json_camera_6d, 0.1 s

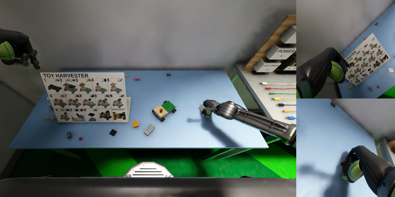R 354 86 745, 1 59 81, 12 -80 59, 11, tips 18 28 106, 18 66 108, 6 43 74, -10 40 66, -21 39 59. L -360 -105 376, 1 59 81, -18 80 -58, 0, tips 21 -44 80, 18 -47 124, 6 -43 74, -10 -40 66, -22 -38 60. Base. Head 0 54. Camera 1415, 0 -59 -81
{"right": {"position": [0.354, 0.086, 0.745], "rotation": [-0.993, -0.093, 0.077, 0.120, -0.800, 0.588], "gripper": 0.011, "thumb": [0.018, 0.028, 0.106], "index": [0.018, 0.066, 0.108], "middle": [0.006, 0.043, 0.074], "ring": [-0.010, 0.040, 0.066], "little": [-0.021, 0.039, 0.059]}, "left": {"position": [-0.360, -0.105, 0.376], "rotation": [0.984, 0.141, -0.109, -0.179, 0.798, -0.576], "gripper": 0.000, "thumb": [0.021, -0.044, 0.080], "index": [0.018, -0.047, 0.124], "middle": [0.006, -0.043, 0.074], "ring": [-0.010, -0.040, 0.066], "little": [-0.022, -0.038, 0.060]}, "base": [0.000, 0.000, 0.000], "head": [0.001, 0.943]}

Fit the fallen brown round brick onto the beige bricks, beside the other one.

{"right": {"position": [0.355, 0.086, 0.745], "rotation": [-0.993, -0.093, 0.077, 0.121, -0.800, 0.588], "gripper": 0.004, "thumb": [0.018, 0.033, 0.106], "index": [0.019, 0.061, 0.107], "middle": [0.006, 0.043, 0.074], "ring": [-0.010, 0.040, 0.065], "little": [-0.021, 0.039, 0.059]}, "left": {"position": [-0.360, -0.105, 0.376], "rotation": [0.984, 0.141, -0.109, -0.179, 0.798, -0.576], "gripper": 0.000, "thumb": [0.021, -0.044, 0.080], "index": [0.018, -0.048, 0.125], "middle": [0.006, -0.043, 0.074], "ring": [-0.010, -0.040, 0.066], "little": [-0.022, -0.039, 0.060]}, "base": [0.000, 0.000, 0.000], "head": [0.001, 0.943]}
